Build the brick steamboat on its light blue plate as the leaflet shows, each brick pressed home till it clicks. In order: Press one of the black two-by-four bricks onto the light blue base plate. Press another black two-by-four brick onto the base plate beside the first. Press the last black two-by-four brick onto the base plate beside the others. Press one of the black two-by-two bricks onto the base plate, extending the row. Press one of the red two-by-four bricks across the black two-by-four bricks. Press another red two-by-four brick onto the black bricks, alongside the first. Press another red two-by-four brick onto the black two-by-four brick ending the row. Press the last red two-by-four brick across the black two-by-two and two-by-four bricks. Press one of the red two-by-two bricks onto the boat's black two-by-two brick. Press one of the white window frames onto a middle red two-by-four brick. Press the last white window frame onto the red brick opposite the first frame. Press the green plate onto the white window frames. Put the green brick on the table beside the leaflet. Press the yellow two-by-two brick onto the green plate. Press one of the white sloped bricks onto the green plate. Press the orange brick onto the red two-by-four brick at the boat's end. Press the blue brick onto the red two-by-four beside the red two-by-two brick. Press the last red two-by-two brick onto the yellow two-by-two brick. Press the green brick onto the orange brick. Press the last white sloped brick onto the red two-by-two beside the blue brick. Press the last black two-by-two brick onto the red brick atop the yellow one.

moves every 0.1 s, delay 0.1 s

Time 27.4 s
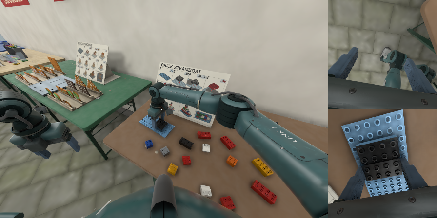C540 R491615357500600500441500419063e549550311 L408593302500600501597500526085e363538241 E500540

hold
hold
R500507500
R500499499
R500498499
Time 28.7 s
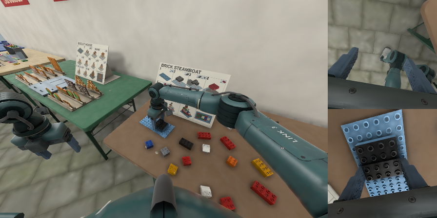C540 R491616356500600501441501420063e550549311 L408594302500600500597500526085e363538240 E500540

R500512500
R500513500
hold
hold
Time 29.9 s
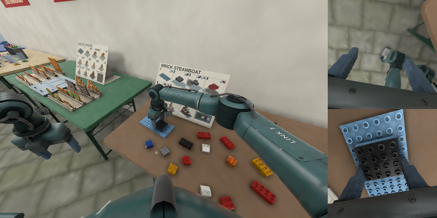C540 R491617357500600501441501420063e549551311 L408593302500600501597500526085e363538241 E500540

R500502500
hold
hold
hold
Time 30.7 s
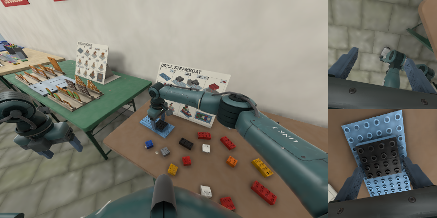C540 R491613356500600501441501419073e550550311 L411593303500600500597500525085e364537242 E500540

R541467491 L556505512500509500500
R556478488500500501500 L562507513500512500500
R563488486501499502500 L564507514500515500500e530486567
R566494486502499503500 L565508514500517499500e537488565
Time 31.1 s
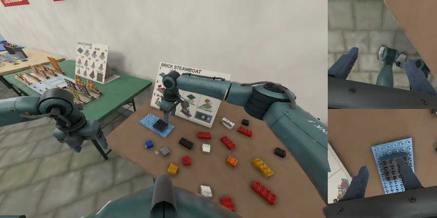C540 R510601352499600502441501419053e569542310 L435595308500600500599500511085e369532264 E500540

R566494486502499503500 L564508514500517499500e543493560
R566495487502498503500 L563507514500517499500e547498554
R566496490502498504500 L564507514500517499500e552500549
R566497495501499504500 L564507514501517499500
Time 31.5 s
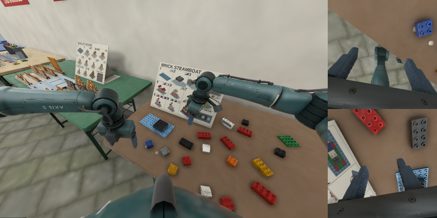C540 R538599347494600506443501418053e598541299 L462598313500600500599500486085e388529290 E500540

R567498499501499503500 L564508514500517500500
R566498503502499503500 L564507514500517500500
R565500507502499504500 L563507513500517499500
R565500512502499504500e519497475 L563507513500516499500
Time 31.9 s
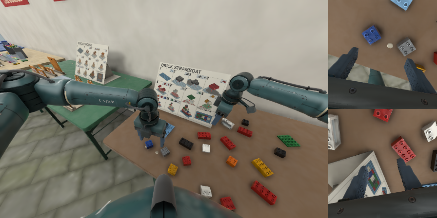C540 R566598347488599508444500417053e616541283 L490601318499600500592500462085e413531307 E500540

R565502515502499504500 L563508514500516499500e563508512
R564501518503499503500 L562507515501512500500
R563502519503498503500 L557508514501508500500
R562503519502499503500 L541512510
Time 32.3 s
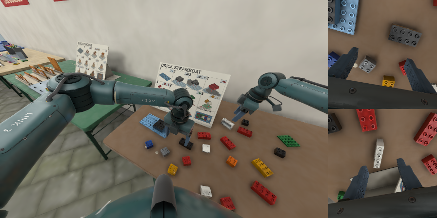C540 R594598353483598511445500416053e622541274 L517605324499600500583500444085e440535312 E500540

R559503518501499502500 L524515506
R546501515 L509511504
R531501510501500500500 L502504502
R516501505
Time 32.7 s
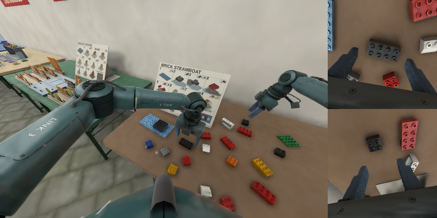C540 R617599360479597512446499416053e619542278 L526609326500600500582500442085e454539311 E500540

hold
R500500501
hold
L500500500500501500500
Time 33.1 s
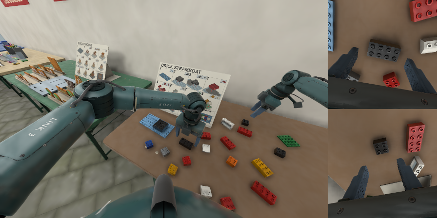C540 R620599361480597513446500416053e618543280 L526609326500600500582500442085e454539311 E500540

hold
hold
L501509500
L502517500500501500500
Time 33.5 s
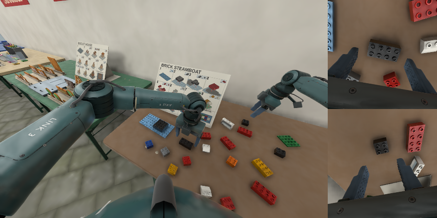C540 R620599361480597513446500416053e618543280 L526610326500600500581500442085e454539311 E500540

L502520500
L501517500500501500500
L501510500
hold
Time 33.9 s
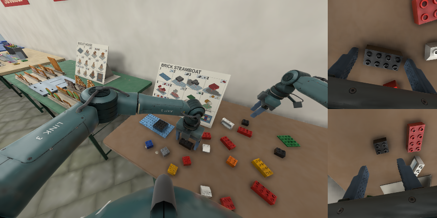C540 R620599361480597513446500416053e618543280 L527617326500600500580500440085e455543311 E500540

hold
L500500500500500500467
hold
hold
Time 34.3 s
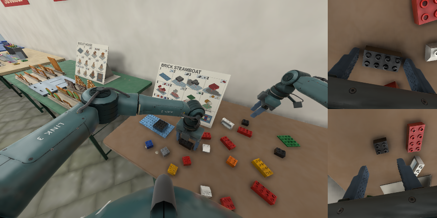C540 R620599361480597513446500416053e618543280 L527618326500600500580500440078e455544310 E500540

hold
hold
hold
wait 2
L497486501
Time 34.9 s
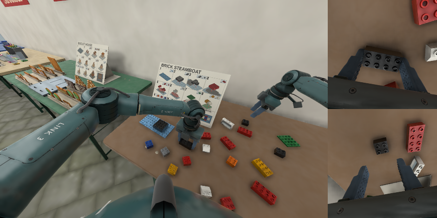C540 R620599361480597513446500416053e618543280 L527618326500600500580500440063e456544310 E500540

L493472505500499500500
L480470516500491500500
L468476527500482500500
L466486529499472500500
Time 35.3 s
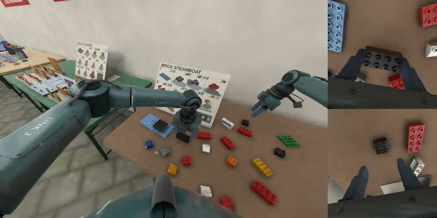C540 R620599361480597513446500416053e618543280 L521608331500600500585500448063e451539312 E500540

L469495525499464500500
L471500523500460501500
L471500524500460501500
L471500524500460501500
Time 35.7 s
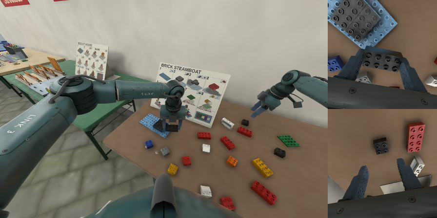C540 R620599361480597513446500416053e618543280 L508605342500600499600500499063e441537312 E500540

L471500523500460500500
L472499523500460500500
L471500524500461500500
L467503527500466501500
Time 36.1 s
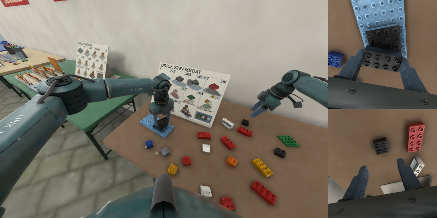C540 R620599361480597513446500416053e618543280 L496605352500600499583500555063e434537312 E500540

L465508529500472500500
L474516521500484500500
L486522511
L495516504
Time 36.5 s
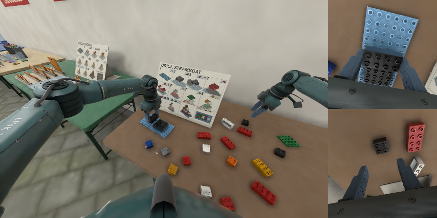C540 R620599361480597513446500416053e618543280 L484610362501600499560501580063e430539311 E500540

L499506500501500500500
hold
L500499500500500500500
hold
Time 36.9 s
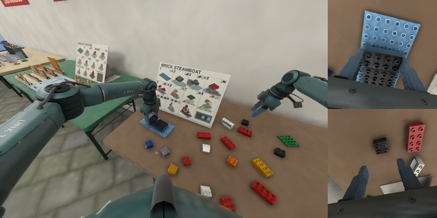C540 R620599361480597513446500416053e618543280 L483612363501600500560500580063e429541311 E500540

L501500500
hold
L502501499
L504503499
L506504498
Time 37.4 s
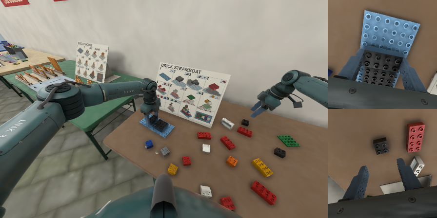C540 R620599361480597513446500416053e618543280 L483612363501600499560500580063e430542311 E500540

L506503498
L504503498
L502503499
L501503500
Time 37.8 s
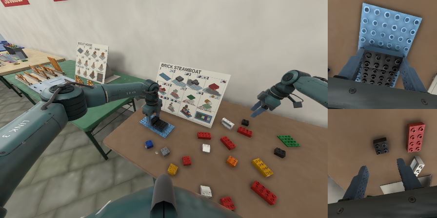C540 R620599361480597513446500416053e618543280 L485614362501600499560500580063e431542311 E500540

L501505500
L500510500
L500515499e503503500
L500516499e503505500
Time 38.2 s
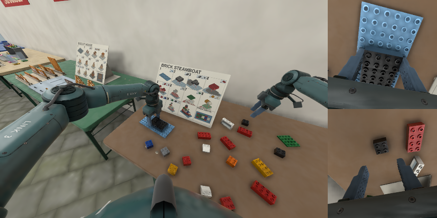C540 R620599361480597513446500416053e618543280 L486615362501600500560500580063e432543312 E500540

Le502506500
hold
hold
L500507499
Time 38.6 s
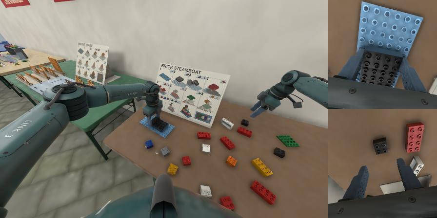C540 R620599361480597513446500416053e618543280 L486615363501600500560500580063e433542312 E500540

L500499499
L500498499
L500497500
hold
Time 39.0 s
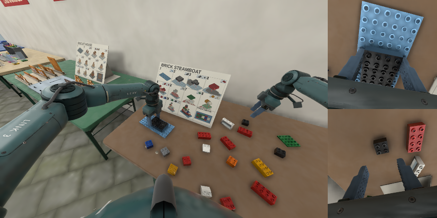C540 R620599361480597513446500416053e618543280 L486615362501600499560500580063e432542311 E500540

hold
L500501500
L500501500501500500500
L500502500
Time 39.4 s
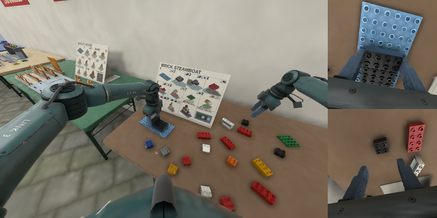C540 R620599361480597513446500416053e618543280 L486614362501600499560500580063e432542311 E500540

L499503500
L499509500
L500513500
L500514500
